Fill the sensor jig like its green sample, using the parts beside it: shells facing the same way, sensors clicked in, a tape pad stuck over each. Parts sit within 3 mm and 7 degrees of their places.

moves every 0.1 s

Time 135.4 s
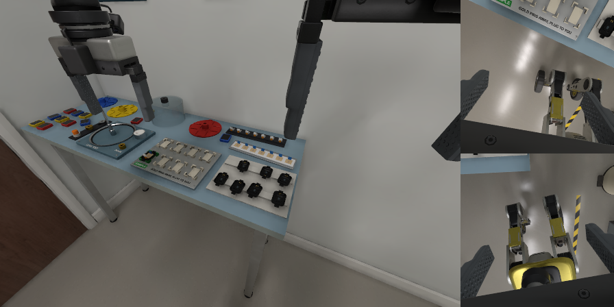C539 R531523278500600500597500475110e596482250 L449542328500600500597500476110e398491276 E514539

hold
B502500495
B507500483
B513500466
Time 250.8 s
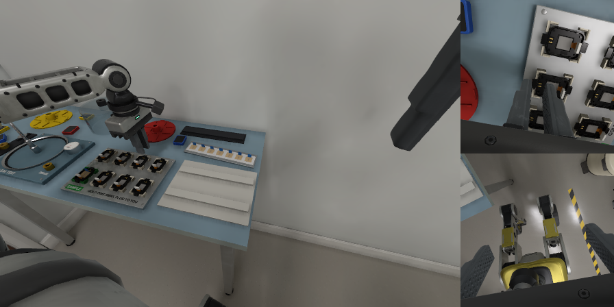C542 R548522267500600500590500457110e605483226 L436590351500600500474500404015e391535294 E525542

L551500501e521506528
L550500502500501500500
L550500502
L551501501500501500500
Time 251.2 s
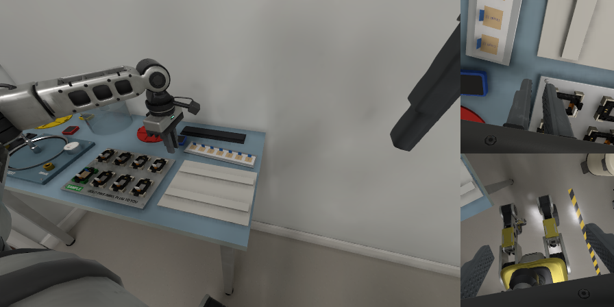C542 R548522267500600500590500457110e605483226 L462591351500600500472500404015e402538307 E525542

L551500501
L550500501500501499500
L550500502500501499500
L550500502500501500500e540502521
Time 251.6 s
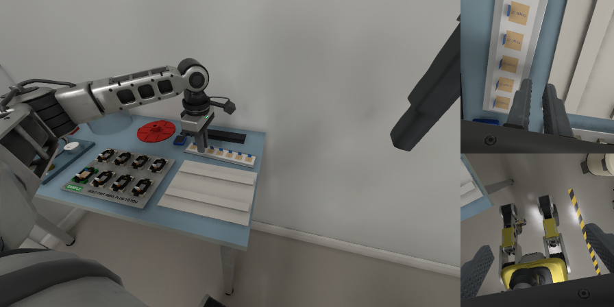C542 R548522267500600500590500457110e605483226 L484591352500600500471500404015e418541318 E525542

L551500501500501500500e543500519
L551500501500501500500
L550502502
L548505502500501499500
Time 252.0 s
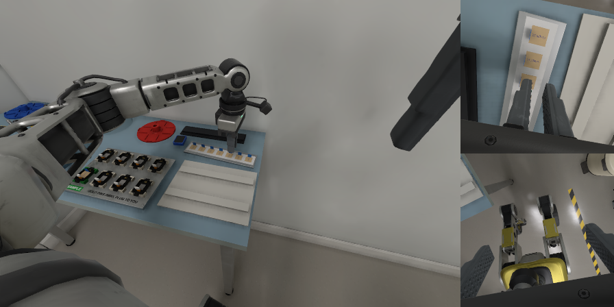C542 R548522267500600500590500457110e605483226 L507591352500600500469499405015e438542325 E525542

L542509501
L532512501501501500500
L517508500
L505503500
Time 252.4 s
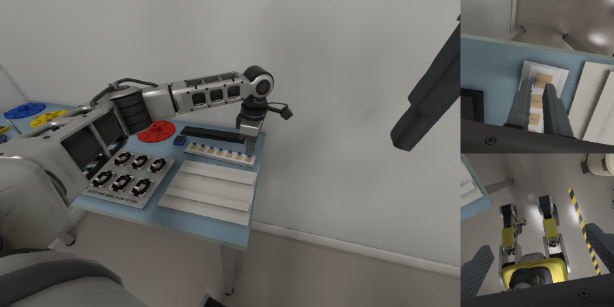C542 R548522267500600500590500457110e605483226 L518595352500600500468500405015e451544326 E525542

L500500500500500499500
hold
L500501500
L500508502
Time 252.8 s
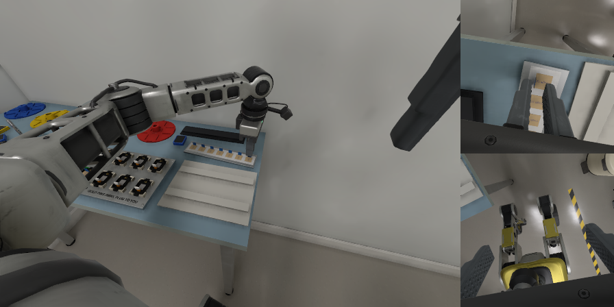C542 R548522267500600500590500457110e605483226 L518595353500600500468500405015e451544326 E525542

L499514503
L500511502
L500505500
hold
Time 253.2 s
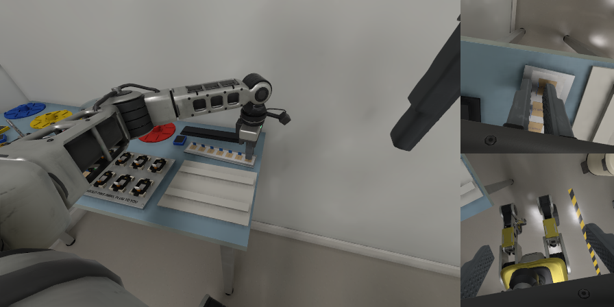C542 R548522267500600500590500457110e605483226 L518599353500600500468500405015e451546325 E525542

hold
L500500501500500500485
hold
hold
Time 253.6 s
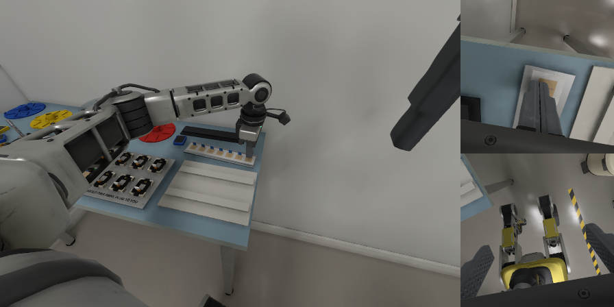C542 R548522267500600500590500457110e605483226 L518599353500600500468500405000e451546325 E525542

hold
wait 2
L500490500
L497482499
L484481498e484489501
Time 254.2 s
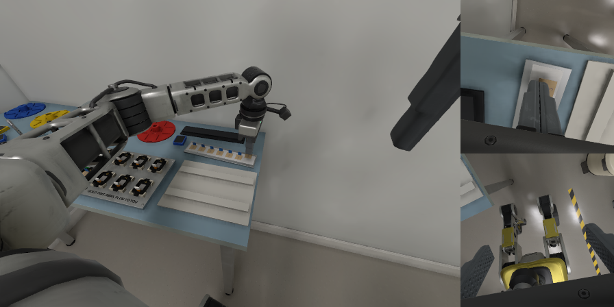C542 R548522267500600500590500457110e605483226 L517595353500600500468500405000e451544326 E525542

L469485497500499500500
L458490496
L453495494499498500500
L451498494
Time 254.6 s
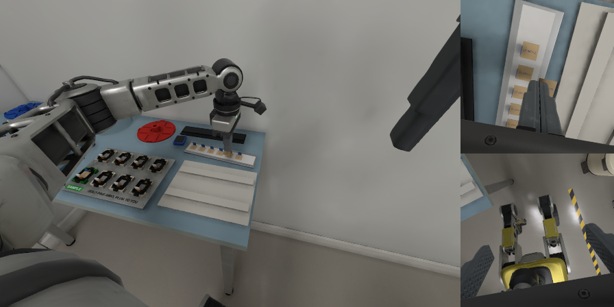C542 R548522267500600500590500457110e605483226 L498591351501600500471500404000e434542324 E525542

L451500495500498500500
L451500495
L451500494499499501500
L451500495499498501500
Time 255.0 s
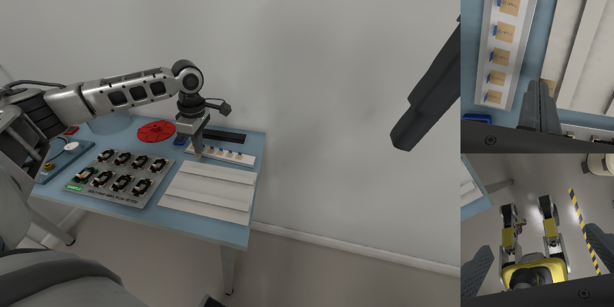C542 R548522267500600500590500457110e605483226 L476590349500600500473500404000e415541316 E525542

L451500495500498500500
L451500495
L453501495500499500500
L460506496
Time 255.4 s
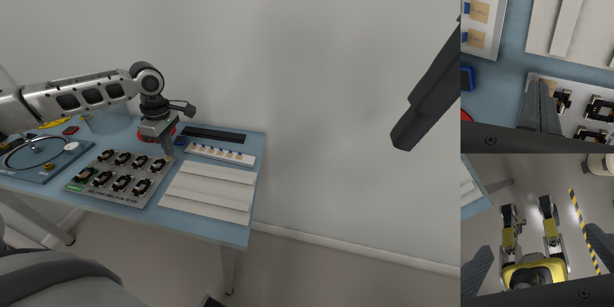C542 R548522267500600500590500457110e605483226 L457591347501600500474500403000e399538304 E525542

L470510497500499500500
L483508498
hold
L500501500
hold
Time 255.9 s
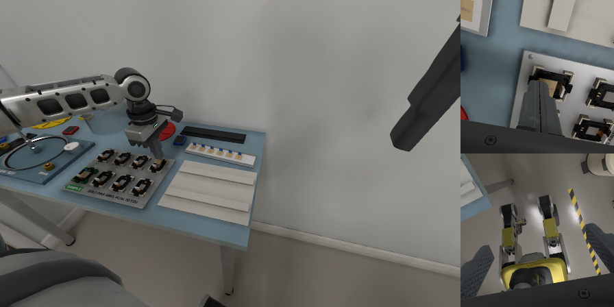C542 R548522267500600500590500457110e605483226 L449594346501600500475501403000e394537298 E525542

hold
L499503497
L498506495499501501500
L498509496
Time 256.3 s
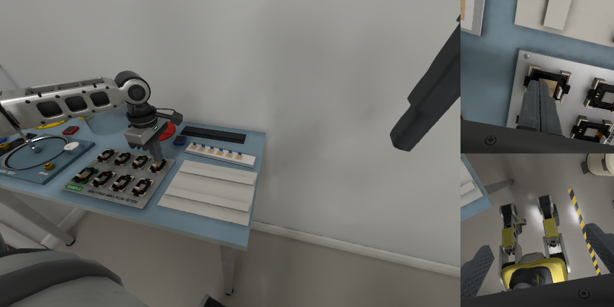C542 R548522267500600500590500457110e605483226 L448596345500600500475500403000e394537298 E525542

L500510498
L500504500
L500500500
L500498500
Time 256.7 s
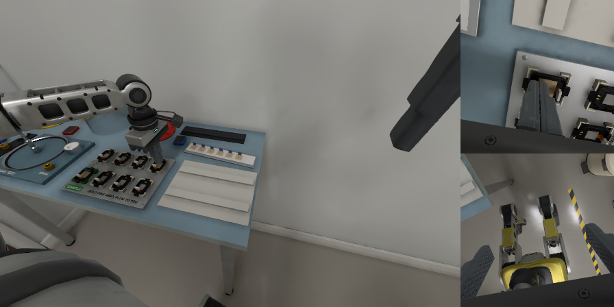C542 R548522267500600500590500457110e605483226 L448597345500600499474499403000e394537298 E525542

L500497500
L500497500
hold
hold
hold
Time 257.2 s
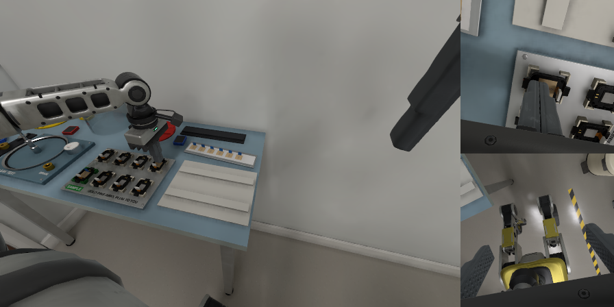C542 R548522267500600500590500457110e605483226 L448596345500600499474499403000e394537298 E525542

L500502500
L500504500501500500514
L500504500
hold
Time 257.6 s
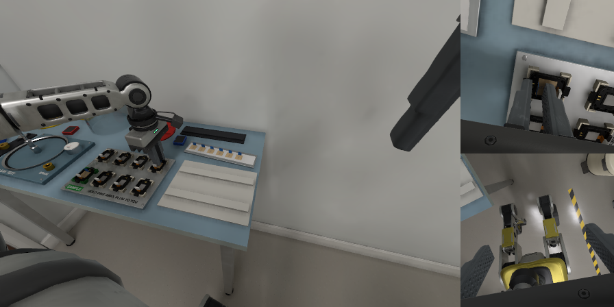C542 R548522267500600500590500457110e605483226 L448597345500600500474500403014e394537298 E525542

hold
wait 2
L500491500
L503483501
L517484503
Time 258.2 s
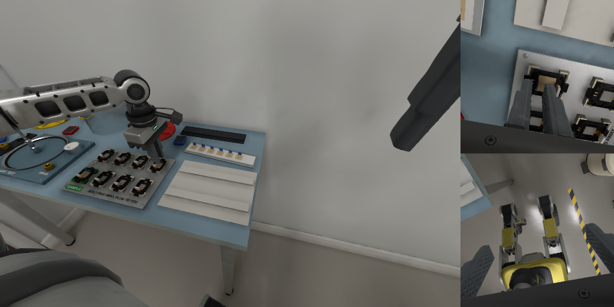C542 R548522267500600500590500457110e605483226 L449593345500600500474500403014e394537298 E525542

L533490506500501500500e518502522
L544496508
L550499509500501500500
L552500509500502500500
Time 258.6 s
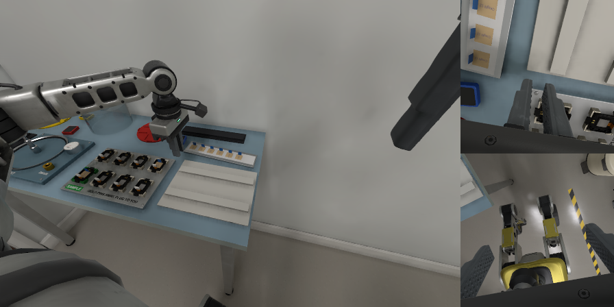C542 R548522267500600500590500457110e605483226 L464590347500600500473500404014e405539310 E525542

L552500509500502500500
L552500509
L552500509500502500500
L552502509
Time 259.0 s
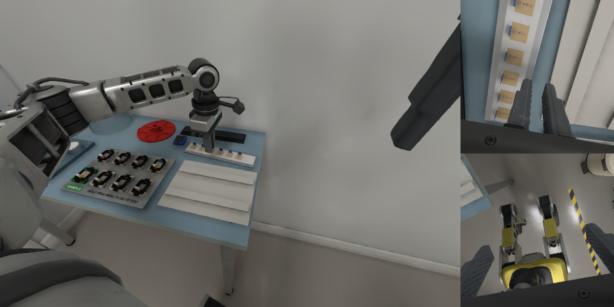C542 R548522267500600500590500457110e605483226 L490590352499600500470500404014e425542321 E525542

L550505509
L543509508501501499500
L533511506501502499500e529501505
L518508503
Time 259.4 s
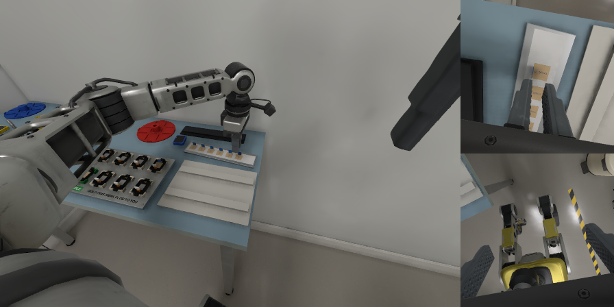C542 R548522267500600500590500457110e605483226 L509594355500600500468500405014e443543325 E525542

hold
hold
hold
hold
hold
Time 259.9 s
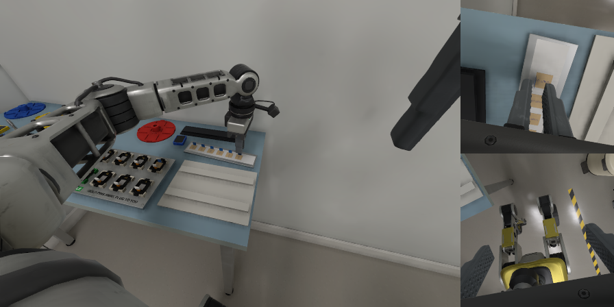C542 R548522267500600500590500457110e605483226 L510595355500600500468500405014e444543325 E525542

L500509502
L500516503
L500512502
L500504500
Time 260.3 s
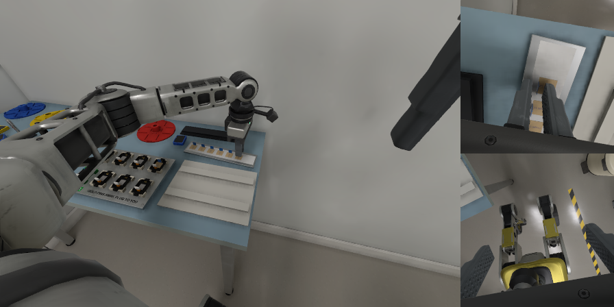C542 R548522267500600500590500457110e605483225 L510599356500600500468500405014e445545325 E525542

hold
hold
L500500500500500500486
hold
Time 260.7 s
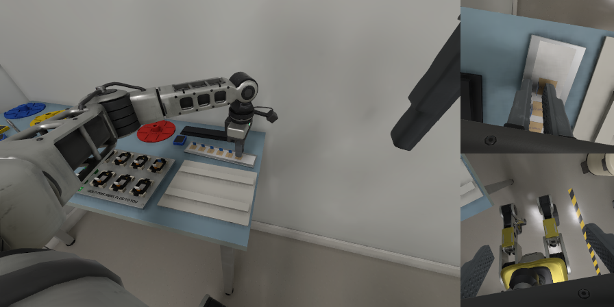C542 R548522267500600500590500457110e605483226 L510599356500600500468500405010e445545325 E525542

hold
hold
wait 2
L500491500
L498482499
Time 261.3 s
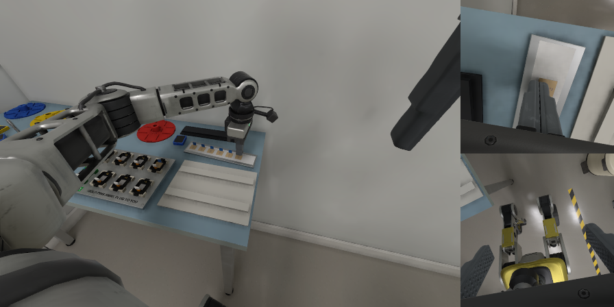C542 R548522267500600500590500457110e605483225 L510598356500600500468500405000e445545325 E525542

L485481493500499500500
L470485487
L460490482499498500500
L455495479
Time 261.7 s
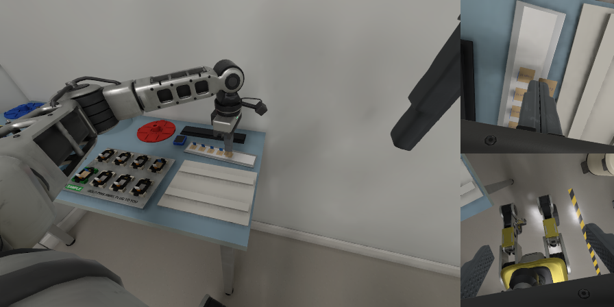C542 R548522267500600500590500457110e605483226 L501591352500600501469501405000e432542323 E525542

L453498479500499500500
L453500478500498500500
L453500478
L453500478499499500500
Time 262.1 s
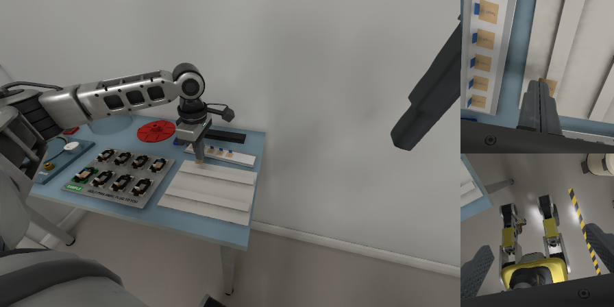C542 R548522267500600500590500457110e605483226 L478590341500600501472501404000e411541314 E525542

L453500478499498501500
L453501478
L453500479500499500500
L454501479500498500500
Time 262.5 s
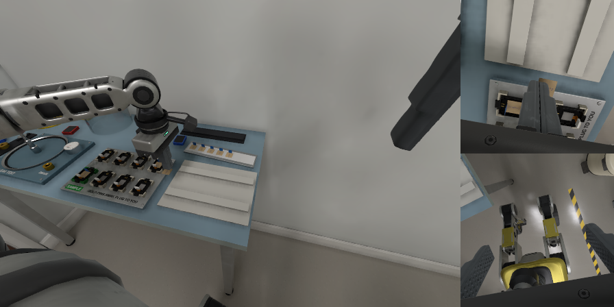C542 R548522267500600500590500457110e605483226 L459591333500600500474500403000e393536297 E525542

L461506482
L470511487
L484508493
hold
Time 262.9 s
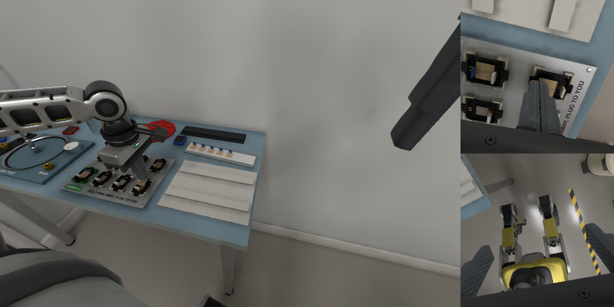C542 R548522267500600500590500457110e605483226 L444594326500600500476500403000e385531284 E525542

L500500500
hold
hold
L499503498
L498506496
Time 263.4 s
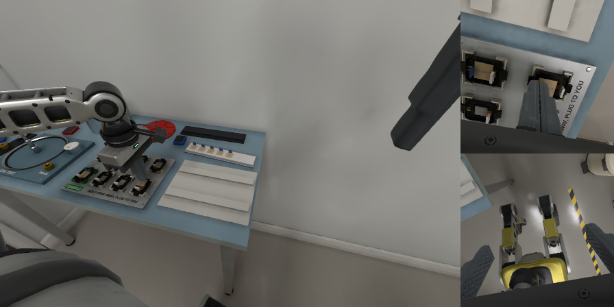C542 R548522267500600500590500457110e605483226 L444594326500600500476500403000e385531284 E525542

L498509496
L499509498
L500504500
L500500500
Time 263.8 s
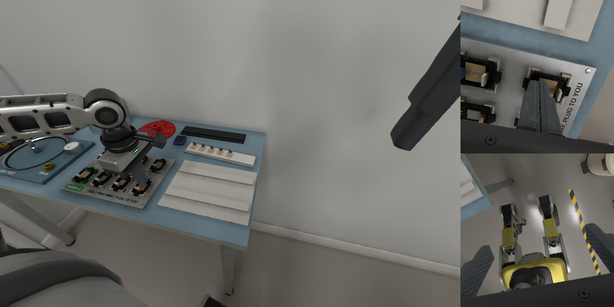C542 R548522267500600500590500457110e605483226 L443596324500600500476500403000e385531283 E525542

L500498500
L500496500
hold
hold
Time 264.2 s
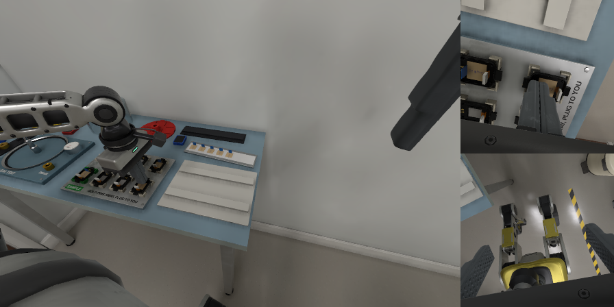C542 R548522267500600500590500457110e605483226 L443595324500600500476500403000e385530283 E525542

hold
L500502500
L500505500500500499514
hold
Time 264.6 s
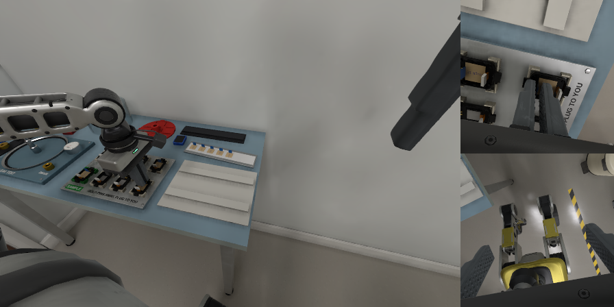C542 R548522267500600500590500457110e605483226 L443597324500600500476500403014e385530283 E525542

hold
hold
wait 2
L500492500
L503484501
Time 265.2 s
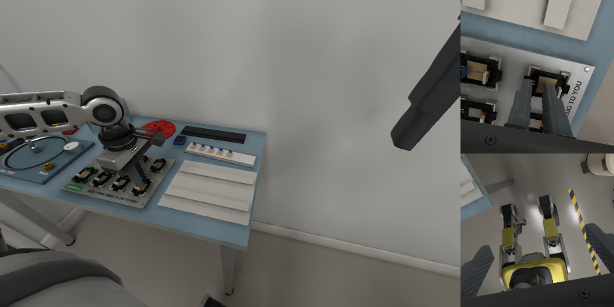C542 R548522267500600500590500457110e605483225 L443594324501600500476500403014e385530283 E525542

L514484508500501500500
L526490515
L536496521499501500500
L540499523500502500500e530513543
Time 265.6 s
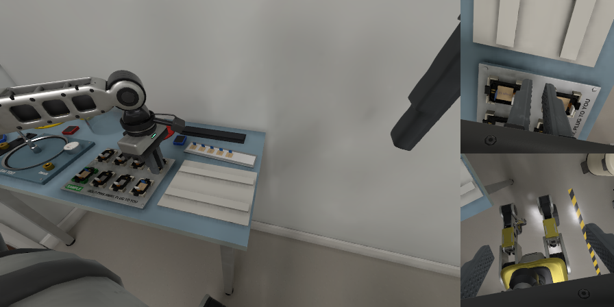C542 R548522267500600500590500457110e605483226 L456590331501600499474500403014e391535294 E525542

L542500524
L542500524500501500500
L542501523500502500500
L542500524
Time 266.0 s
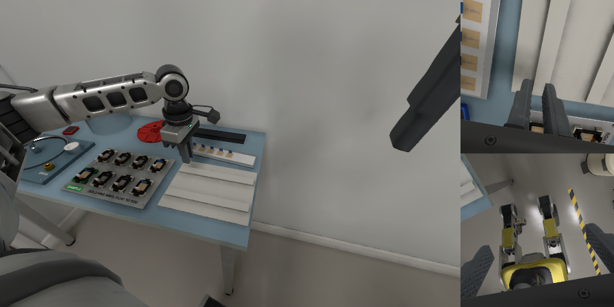C542 R548522267500600500590500457110e605483226 L474591342500600499471500404014e407540310 E525542

L542500524501501500500
L541500524500502500500
L541502524e542501520
L541504523501501500500e543500517
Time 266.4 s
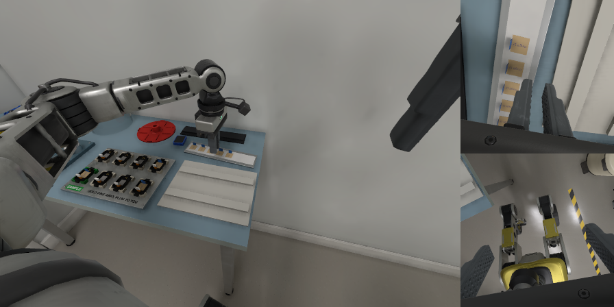C542 R548522267500600500590500457110e605483226 L493591352500600499470499405014e426542321 E525542

L535508520501501500500e538502512
L526512515
L514509509
hold
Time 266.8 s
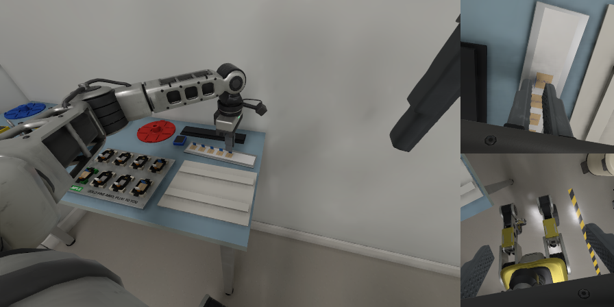C542 R548522267500600500590500457110e605483225 L502595358499600499469499405014e439543325 E525542

hold
hold
L500508501500501499500
L500515502
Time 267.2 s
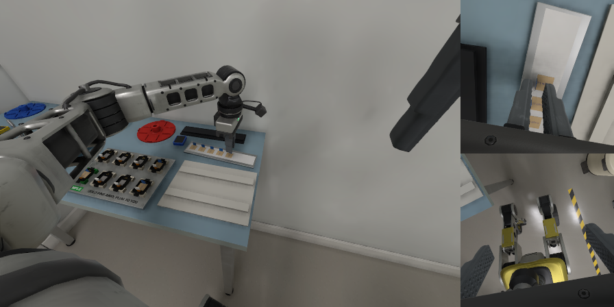C542 R548522267500600500590500457110e605483226 L502597358501600500468500405014e439544324 E525542

L499512501
L500505500
L500501500
hold
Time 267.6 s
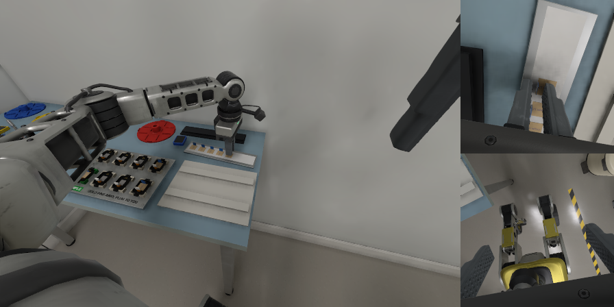C542 R548522267500600500590500457110e605483226 L502600358501600500468500405014e439545324 E525542

L500500500500500500486
hold
hold
hold
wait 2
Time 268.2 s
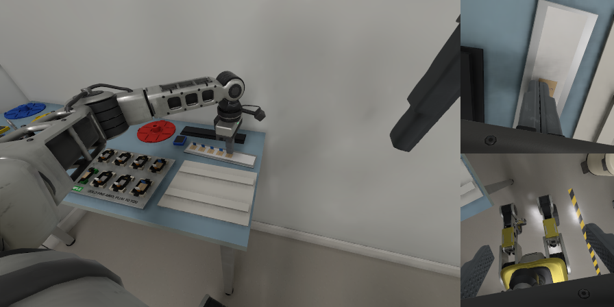C542 R548522267500600500590500457110e605483226 L502600358501600500468500405000e439545324 E525542

L500490500
L497482500
L484481498
L469485496500499500500
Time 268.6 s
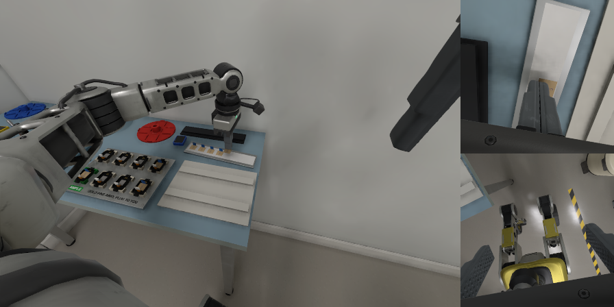C542 R548522267500600500590500457110e605483226 L499594358500600500468500405000e435543324 E525542

L459490495500498500500
L454495494
L451498493500499500500
L451499494500498500500
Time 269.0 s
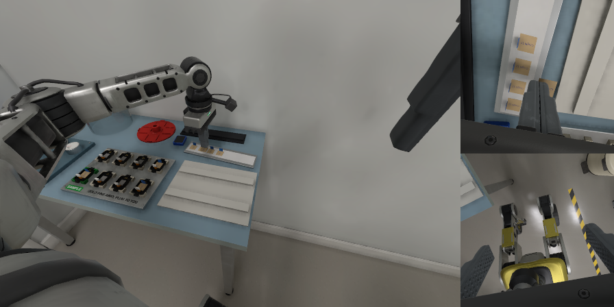C542 R548522267500600500590500457110e605483226 L480591356501600500470501405000e418542318 E525542

L452500494
L452501493499498501500
L451500494
L451500494500499500500
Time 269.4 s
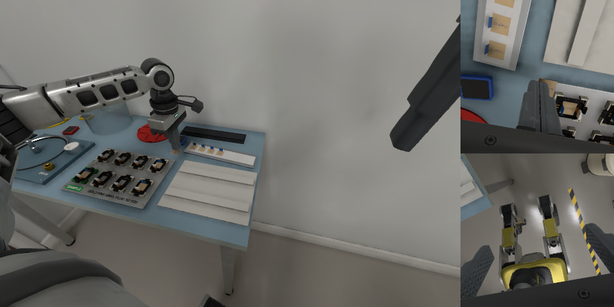C542 R548522267500600500590500457110e605483226 L458591353500600500473500404000e402539307 E525542

L452500494500498500500
L454501494
L460506495500499500500
L469510496500499500500
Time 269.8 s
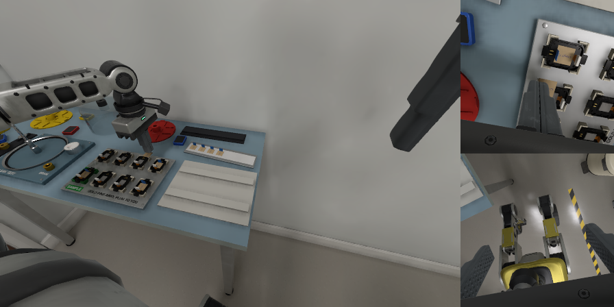C542 R548522267500600500590500457110e605483226 L438592350501600500475500403000e392535295 E525542

L483508497
L495503499
hold
hold
hold
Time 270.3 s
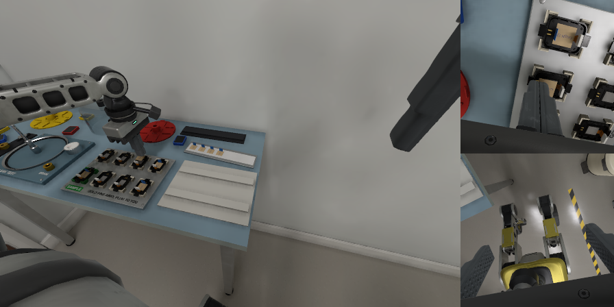C542 R548522267500600500590500457110e605483226 L434594350500600500475500403000e390534292 E525542

L499503498
L498507495
L498510496
L499510499
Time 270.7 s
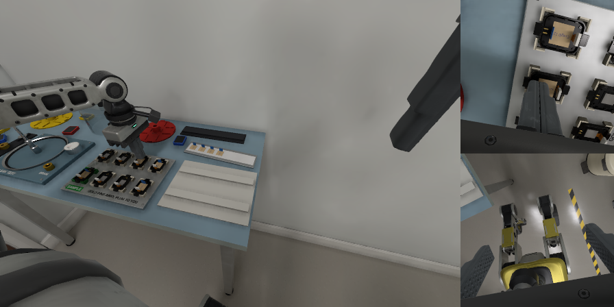C542 R548522267500600500590500457110e605483226 L433596348500600500475500403000e389534292 E525542

L500504500
L500500500
L500498500
L500496500
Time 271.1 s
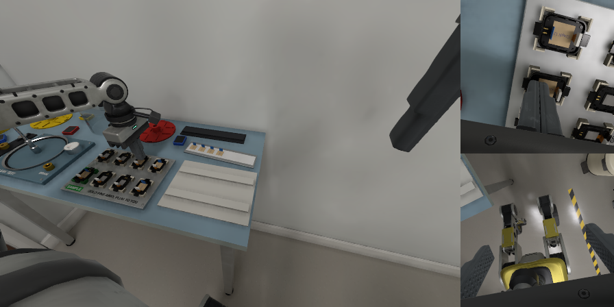C542 R548522267500600500590500457110e605483226 L433597348500600500475500403000e389534291 E525542

hold
hold
hold
L500503500
